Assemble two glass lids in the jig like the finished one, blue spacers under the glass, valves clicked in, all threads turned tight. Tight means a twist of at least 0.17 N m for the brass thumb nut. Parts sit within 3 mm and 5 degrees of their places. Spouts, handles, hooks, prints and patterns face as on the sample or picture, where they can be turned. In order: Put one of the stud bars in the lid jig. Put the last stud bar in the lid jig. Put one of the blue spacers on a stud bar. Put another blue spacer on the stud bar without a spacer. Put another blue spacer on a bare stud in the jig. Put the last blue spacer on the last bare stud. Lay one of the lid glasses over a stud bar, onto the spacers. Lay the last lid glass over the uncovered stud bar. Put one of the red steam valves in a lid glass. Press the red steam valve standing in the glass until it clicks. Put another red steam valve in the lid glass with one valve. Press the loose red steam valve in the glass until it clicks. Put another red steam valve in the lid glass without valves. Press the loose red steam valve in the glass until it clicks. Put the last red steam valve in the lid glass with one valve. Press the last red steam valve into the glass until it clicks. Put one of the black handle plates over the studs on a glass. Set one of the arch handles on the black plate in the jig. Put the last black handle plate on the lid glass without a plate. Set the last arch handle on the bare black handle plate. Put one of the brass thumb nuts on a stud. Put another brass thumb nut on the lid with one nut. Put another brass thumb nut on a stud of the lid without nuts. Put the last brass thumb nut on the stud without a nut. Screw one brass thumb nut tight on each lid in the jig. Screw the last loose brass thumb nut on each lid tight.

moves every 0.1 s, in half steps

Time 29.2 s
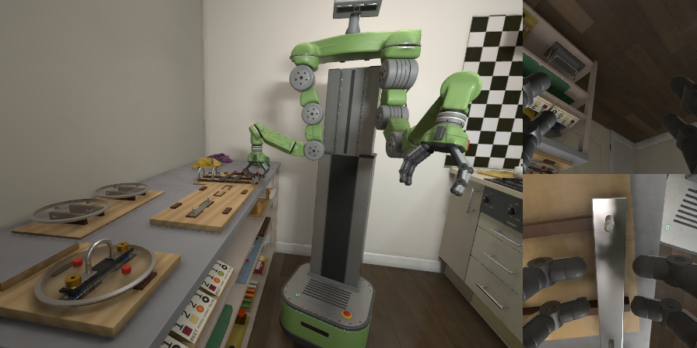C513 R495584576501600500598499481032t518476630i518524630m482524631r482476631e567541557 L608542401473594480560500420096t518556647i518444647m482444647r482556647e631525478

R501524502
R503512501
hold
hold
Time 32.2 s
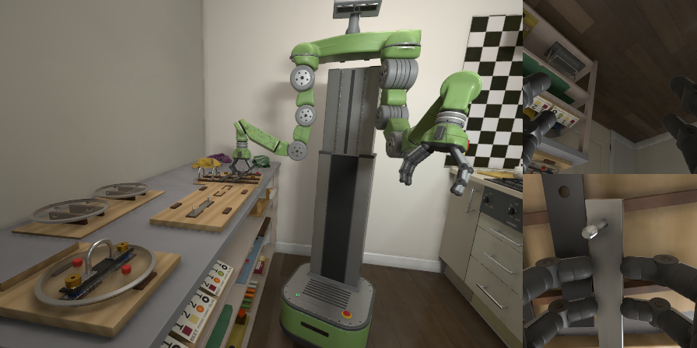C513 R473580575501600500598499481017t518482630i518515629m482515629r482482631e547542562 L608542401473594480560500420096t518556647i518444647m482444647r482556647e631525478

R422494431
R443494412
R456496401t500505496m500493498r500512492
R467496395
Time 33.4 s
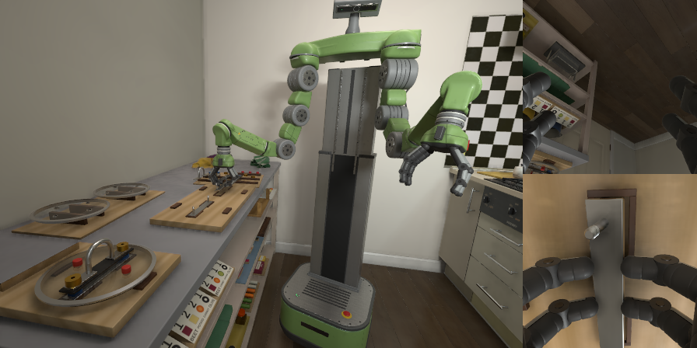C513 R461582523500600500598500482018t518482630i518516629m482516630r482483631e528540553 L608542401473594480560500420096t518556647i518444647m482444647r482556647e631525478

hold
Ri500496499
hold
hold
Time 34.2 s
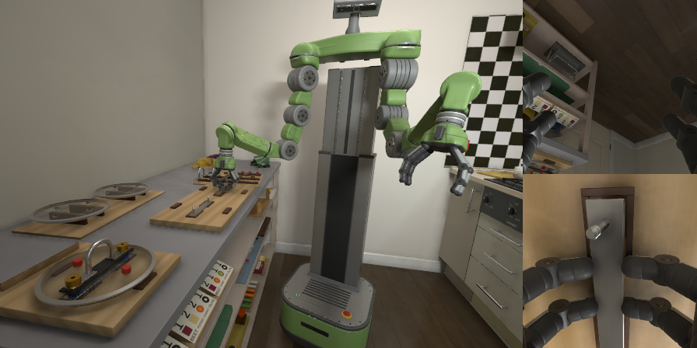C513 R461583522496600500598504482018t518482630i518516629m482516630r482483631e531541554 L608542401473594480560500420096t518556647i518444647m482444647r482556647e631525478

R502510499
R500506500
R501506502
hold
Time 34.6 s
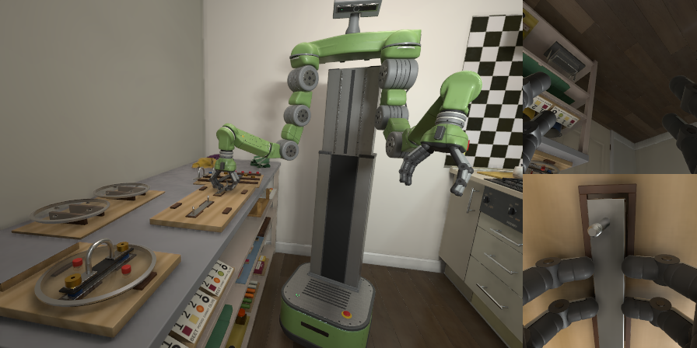C513 R461585522494600500598506482018t518482630i518516630m482516630r482483630e532541554 L608542401473594480560500420096t518556647i518444647m482444647r482556647e631525478

R503504501i500495499r500512492
hold
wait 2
Rt500502499i500498500m500496499r500506497
Rt500499500i500499500m500499500r500501500
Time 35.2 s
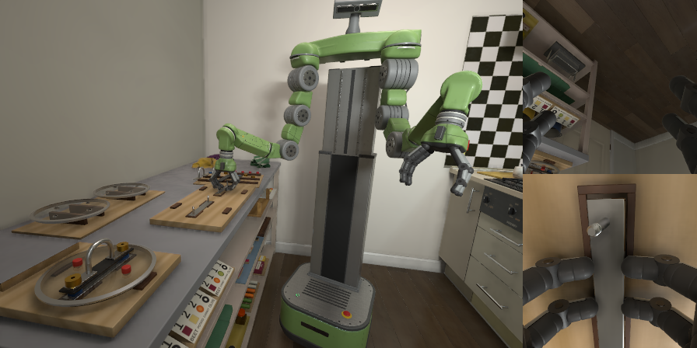C513 R461586522494600500598506482018t518482630i518516629m482516630r482482630e532541554 L608542401473594480560500420096t518556647i518444647m482444647r482556647e631525478

Ri500501500m500501500r500499500
Rt500498500i500502500m500502500r500498500
Rt500498500i500503500m500503500r500498500
Rt500497500i500504501m500503500r500497500
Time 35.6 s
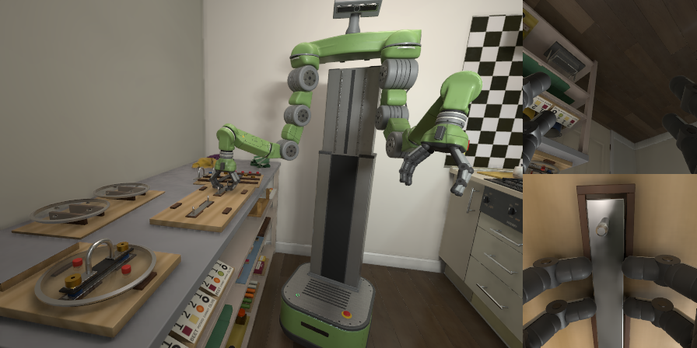C513 R461586522494600500598506481020t518480630i518517628m482518630r482481630e532541554 L608542401473594480560500420096t518556647i518444647m482444647r482556647e631525478

Rt500496500i500508502m500505500r500495500
Ri500509502r500496500
Rt500498501i500510503
Ri500508503m500502500
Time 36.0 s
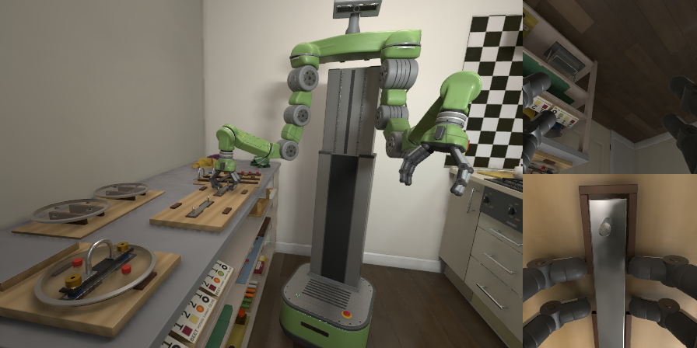C513 R461586522494600500598506482030t518476630i518522628m482523630r482476630e532541554 L608542401473594480560500420096t518556647i518444647m482444647r482556647e631525478

Ri500507503
Ri500507504
hold
Ri500506504
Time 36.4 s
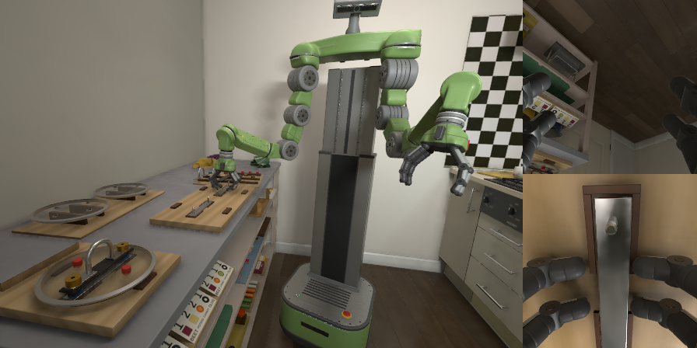C513 R461585522494600500598506482032t518476631i518524629m482524630r482476630e532541554 L608542401473594480560500420096t518556647i518444647m482444647r482556647e631525478

Ri500506504
Ri500505504
R503500503i500503502
R503484503t500503499i500498500m500497499r500504499
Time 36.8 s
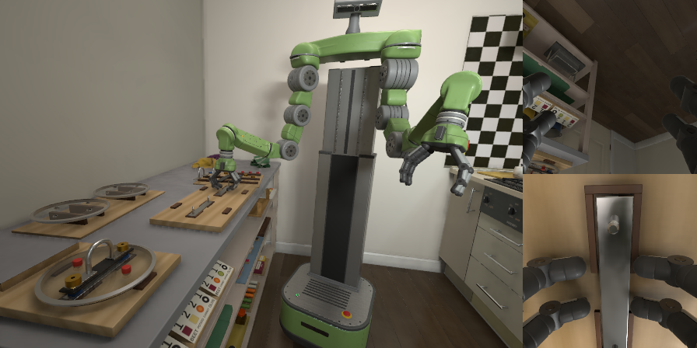C513 R461585522494600500598506482033t518476631i518525630m482524630r482476630e532541554 L608542401473594480560500420096t518556647i518444647m482444647r482556647e631525478

R501462508501500502500t500505498i500494498m500493497r500507497
R496436525504498501500t500507497i500489496m500490496r500510496
R494432544508498497500t500499501i500499501m500502501r500498501
R491454560509498497500i500503502m500505503
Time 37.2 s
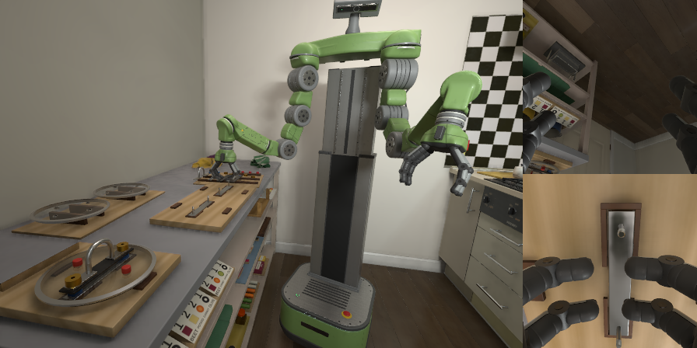C513 R460574527494600503598506483020t518481629i518518628m482517627r482483628e529540554 L608542401473594480560500420096t518556647i518444647m482444647r482556647e631525478

R491478573511498496500
R489492586513496496500
R490498601515496495500
R494502608517496494500
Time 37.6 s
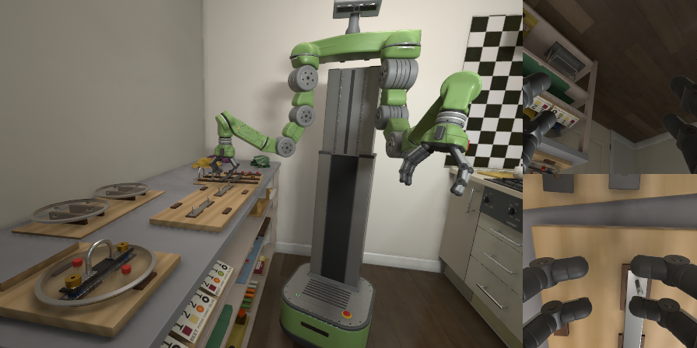C513 R458572542497599510599505485029t518477631i518523630m482523631r482477630e529537557 L608542401473594480560500420096t518556647i518444647m482444647r482556647e631525478

R499506608520496495500
R504508611520494495500
R509508609520494495500
R516508609520496495500
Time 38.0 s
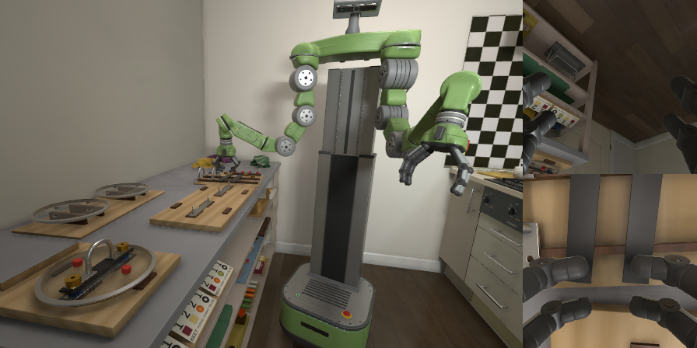C513 R458573568500597524599502490029t518477631i518523630m482523631r482477630e530537560 L608542401473594480560500420096t518556647i518444647m482444647r482556647e631525478

R521508607520496497500
R526506607518496498500
R531508606518496498500
R534508600518496498500
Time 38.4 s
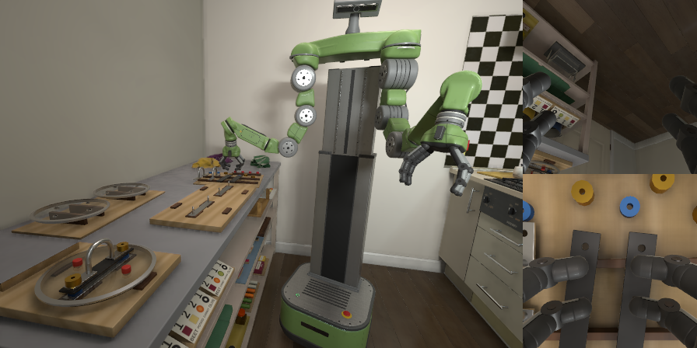C513 R463575591502593536600501493029t518477631i518523630m482523631r482477630e535539563 L608542401473594480560500420096t518556647i518444647m482444647r482556647e631525478

R534508594518496496500
R529506579516496497500
R522506560512496498500
R514502535508498499500
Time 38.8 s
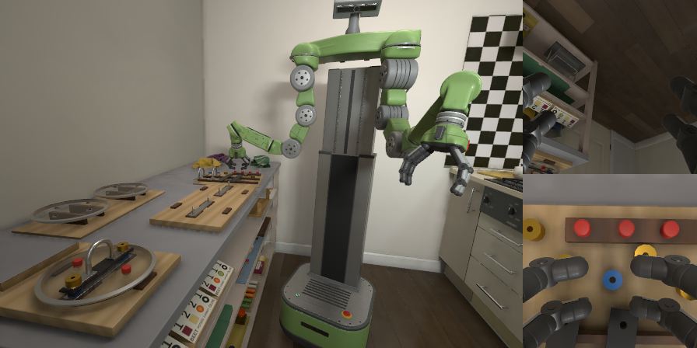C513 R469576608503589545600499495029t518477631i518523630m482523631r482477630e540540564 L608542401473594480560500420096t518556647i518444647m482444647r482556647e631525478

R507500515
hold
R501500502
hold
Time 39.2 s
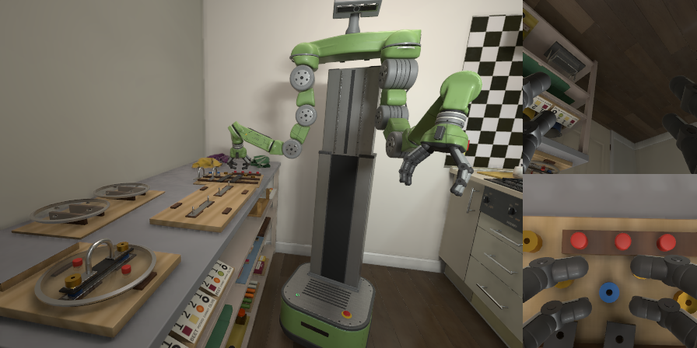C513 R470576610503588547600499496029t518477631i518523630m482523631r482477630e541540564 L608542401473594480560500420096t518556647i518444647m482444647r482556647e631525478

R501510502501500502500
R501526502
R501540502499500503500
R501542502
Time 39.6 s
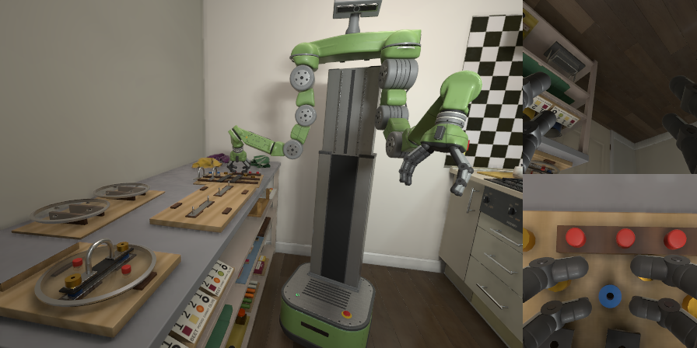C513 R470583610502588547600500496029t518477631i518523630m482523631r482477630e542541564 L608542401473594480560500420096t518556647i518444647m482444647r482556647e631525478

R501536502
R502528499
R502516499
hold
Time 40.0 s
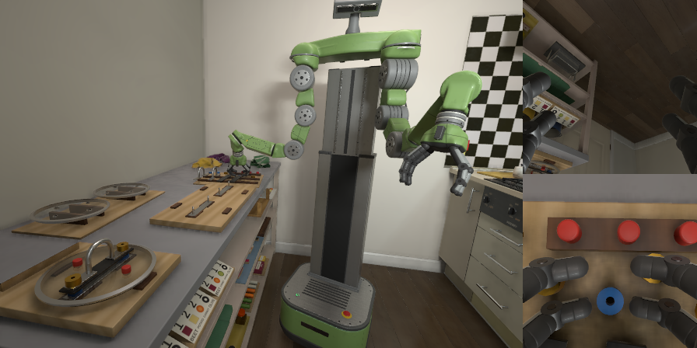C513 R469587610501588547600501496029t518477631i518523630m482523630r482477630e543542563 L608542401473594480560500420096t518556647i518444647m482444647r482556647e631525478

hold
hold
Rt500507499i500495500m500496500r500505500
Rt500507499
Rt500506500m500496500
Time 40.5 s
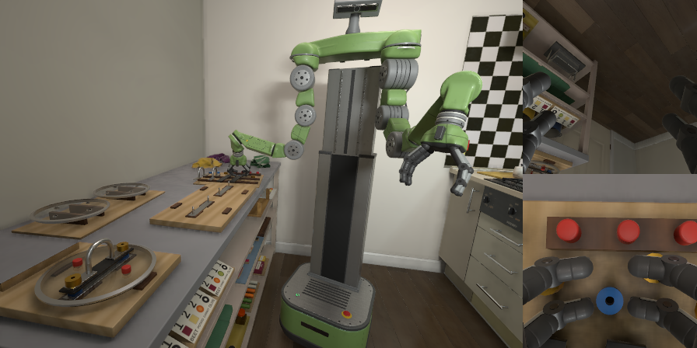C513 R470587610501588547600501496021t518482630i518520630m482520630r482480630e543542563 L608542401473594480560500420096t518556647i518444647m482444647r482556647e631525478

R501502502i500495500m500496500r500504500
Ri500495501m500496501r500504501
Rt500501500i500495500m500496501r500504501
Rt500503500i500495500m500501501r500499501
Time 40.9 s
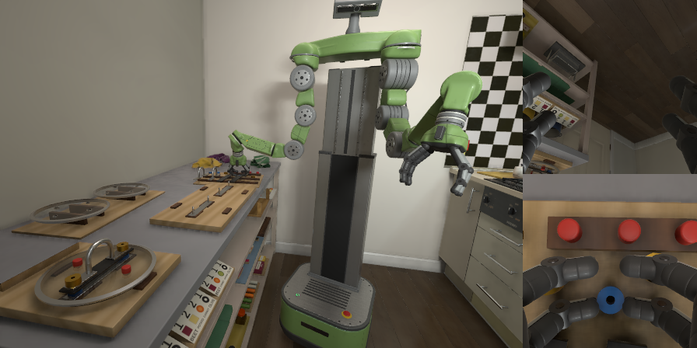C513 R469587610501588547600501496013t518485631i518514631m482517630r482483630e543542563 L608542401473594480560500420096t518556647i518444647m482444647r482556647e631525478

Rt500503500i500495500r500499500
Rt500504500i500495500
Rt500503500i500495500
Rt500504500i500495500
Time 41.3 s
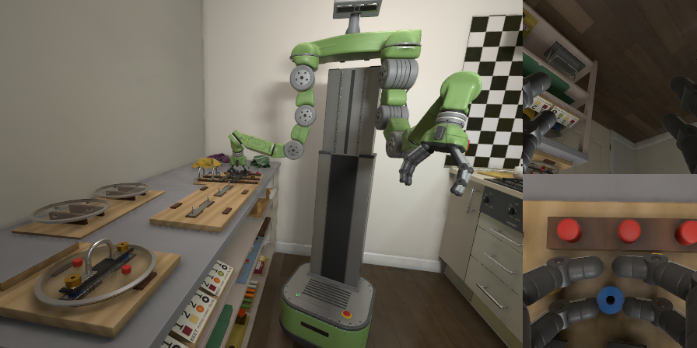C513 R469587610501588547600501496004t518489631i518509631m482517630r482483630e543542563 L608542401473594480560500420096t518556647i518444647m482444647r482556647e631525478

Ri500495500
Rt500503500
Rt500503500
Rt500504500
Rt500502499
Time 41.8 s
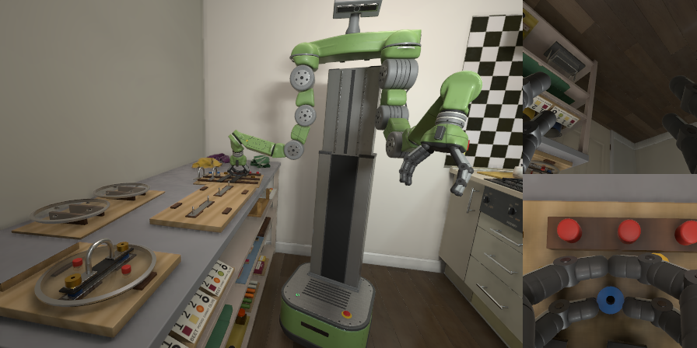C513 R469587610501588547600501496000t518492631i518505631m482517630r482483630e543542563 L608542401473594480560500420096t518556647i518444647m482444647r482556647e631525478

Rt500501498i500495497m500497499r500503499
Rt500500498i500495497
Rt500501498i500495497
hold
Ri500496498
hold
hold
hold
Ri500497498
hold
Rt500501499
hold
hold
hold
hold
hold
hold
hold
Ri500498498
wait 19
R503484501
R499466498
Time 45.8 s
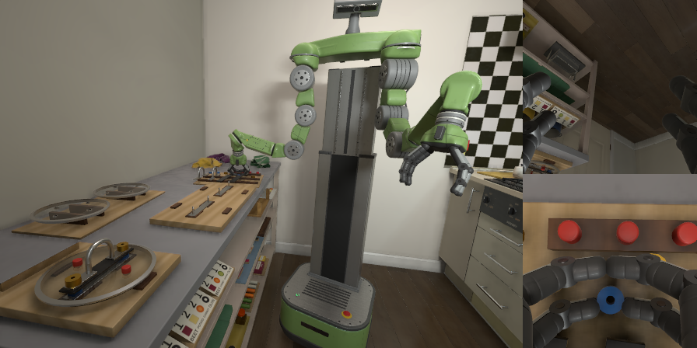C513 R470586610501588547600501496000t518491630i518504630m482517630r482484630e543541563 L608542401473594480560500420096t518556647i518444647m482444647r482556647e631525478

R490448484500494500500t500501499r500503499
R480444465500488500500
R467454439500480500500
R454470420500474500500
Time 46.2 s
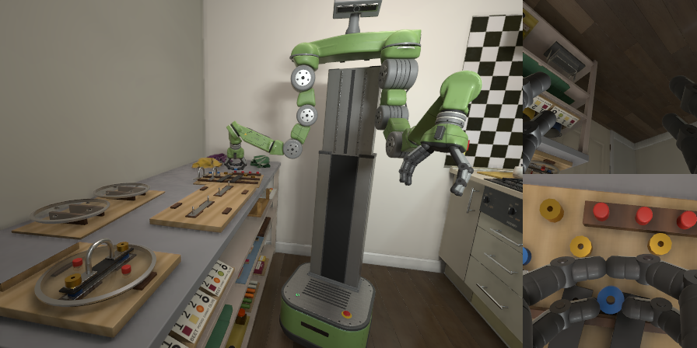C513 R465576602497588547600501504000t518491630i518504630m482517630r482484630e541540563 L608542401473594480560500420096t518556647i518444647m482444647r482556647e631525478

R449480412499472498500
R449482412500472500500
R451486411500470500500
R453488410498470501500
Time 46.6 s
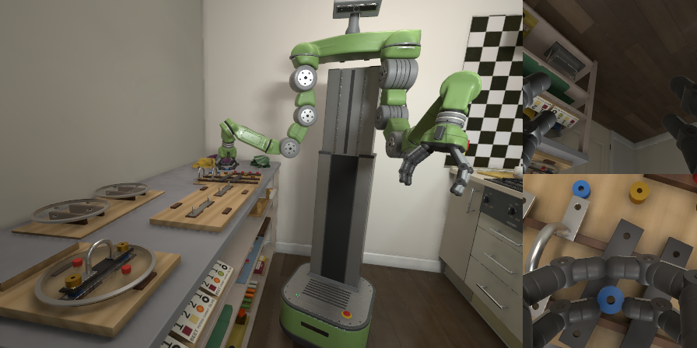C513 R453572580487588546596500528000t518491630i518504630m482517630r482484630e535539561 L608542401473594480560500420096t518556647i518444647m482444647r482556647e631525478

R454490408498470501500
R456494407498470501500
R457498405498468501500
R457498405498468501500
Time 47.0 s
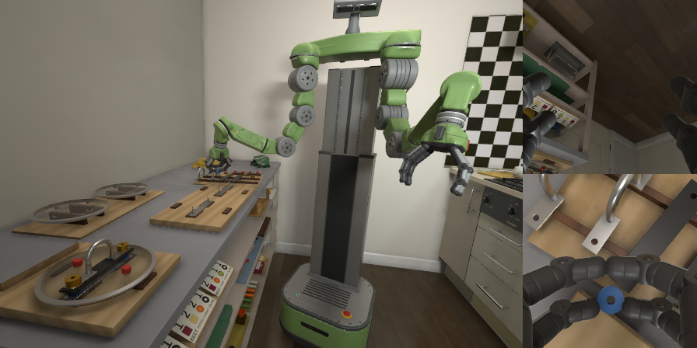C513 R443571560477588542587500549000t518491630i518504630m482517630r482484630e529538557 L608542401473594480560500420096t518556647i518444647m482444647r482556647e631525478

R462498405498468501500
R464498405498466501500
R467498403498466501500
R471498400498466501500
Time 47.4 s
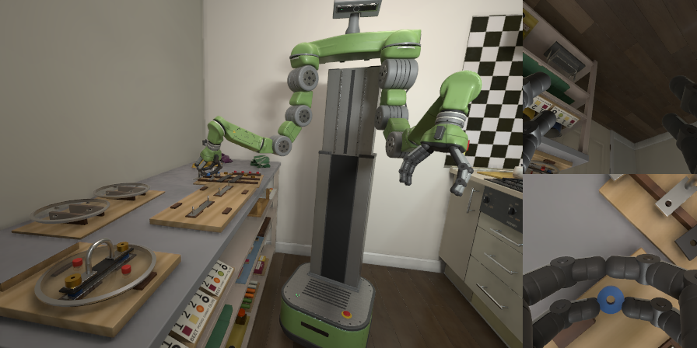C513 R435571539468588535573500568000t518491630i518504630m482517630r482484630e523536551 L608542401473594480560500420096t518556647i518444647m482444647r482556647e631525478

R476498398498464501500
R479498400498464501500
R483498400498464501500
R489496398498464501500
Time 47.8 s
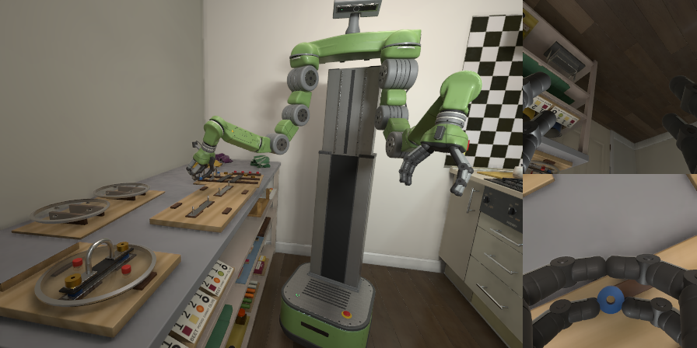C513 R431571516460588526553499585000t518491630i518504630m482517630r482484630e519533543 L608542401473594480560500420096t518556647i518444647m482444647r482556647e631525478

R495496398498462501500
R500498399498462501500
R504498399498462501500
R508496398498462501500
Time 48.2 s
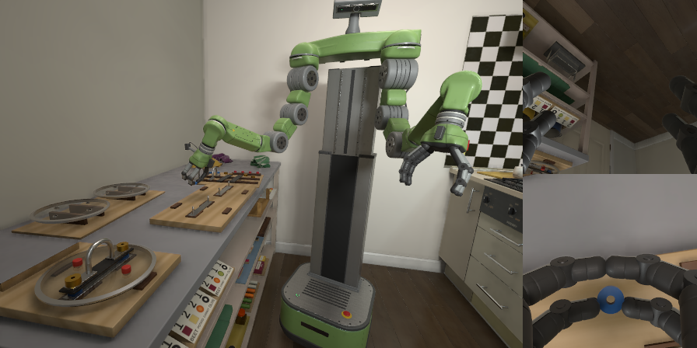C513 R431570494455588514528499596000t518491630i518504630m482517630r482484630e517530536 L608542401473594480560500420096t518556647i518444647m482444647r482556647e631525479

R512496399498462501500
R517498399498462501500
R522498402498462501500
R524498403497464499500
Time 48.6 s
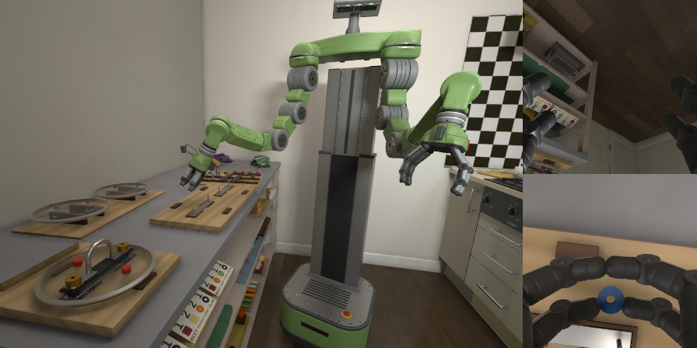C513 R435570472453588501501499600000t518491630i518504630m482517630r482484630e516527528 L608542401473594480560500420096t518556647i518444647m482444647r482556647e631525479

R526496403497464499500
R528498402498462501500
R529500410498464501500
R528502421498468501500
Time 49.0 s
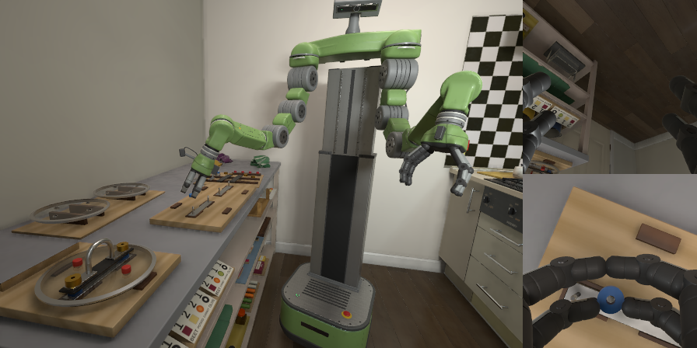C513 R441570451454588489476500597000t518491630i518504630m482517630r482484630e516523520 L608542401473594480560500420096t518556647i518444647m482444647r482556647e631525479

R521510442498478501500
R514516466497486499500
R506510485497492499500
hold
